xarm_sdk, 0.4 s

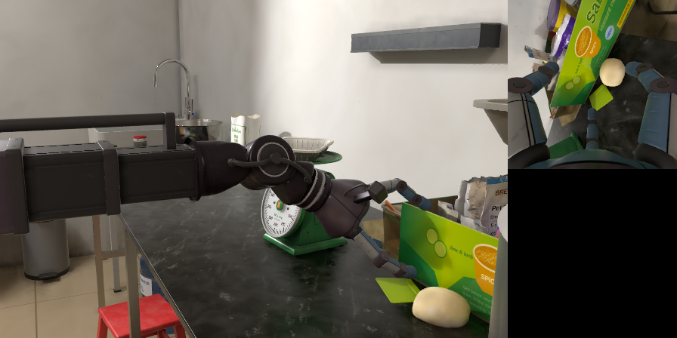R 580 -610 135, 46 -73 -51, -27 43 -86, 107, tips 0 -62 147, 53 31 147, -53 31 147. Camera -177 -671 397, 91 36 -21, 37 -93 0
arm.set_servo_cartesian([580.4, -610.2, 135.4, -120.4, -0.1, -147.6])
arm.set_gripper_position(641)
arm.move_thumb(0.0, -61.8, 147.0)
arm.move_index(53.2, 30.7, 146.9)
arm.move_middle(-53.2, 30.8, 147.0)

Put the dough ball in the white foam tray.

arm.set_servo_cartesian([580.4, -610.2, 87.5, -120.3, 0.0, -147.7])
arm.set_gripper_position(642)
arm.move_thumb(0.0, -61.4, 146.9)
arm.move_index(53.5, 30.9, 146.8)
arm.move_middle(-53.6, 30.9, 147.0)
